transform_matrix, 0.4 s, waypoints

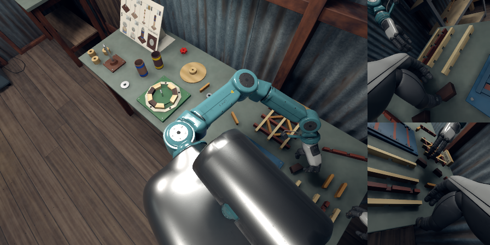R 445 -278 89, 0 -1 -100, 40 92 0, 40, tips 15 19 124, 21 74 126, 4 74 125. L 463 -15 89, 0 0 -100, 14 99 0, 40, tips 15 -19 124, 21 -74 125, 4 -75 125. Base. Camera -4 3 967, 15 44 -88, 85 -52 -12
right matrix: -0.915 0.402 0.002 0.445 0.402 0.915 -0.006 -0.278 -0.004 -0.005 -1.000 0.089; gripper: 0.040; thumb: 0.015 0.019 0.124; index: 0.021 0.074 0.126; middle: 0.004 0.074 0.125
left matrix: -0.990 0.138 -0.001 0.463 0.138 0.990 -0.002 -0.015 0.001 -0.002 -1.000 0.089; gripper: 0.040; thumb: 0.015 -0.019 0.124; index: 0.021 -0.074 0.125; middle: 0.004 -0.075 0.125
base: 0.000 0.000 0.000

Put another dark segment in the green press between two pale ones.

right middle: 0.004 0.075 0.126
left matrix: -0.990 0.138 -0.001 0.461 0.138 0.990 -0.002 -0.018 0.001 -0.002 -1.000 0.023; gripper: 0.041; thumb: 0.015 -0.020 0.124; index: 0.022 -0.075 0.125
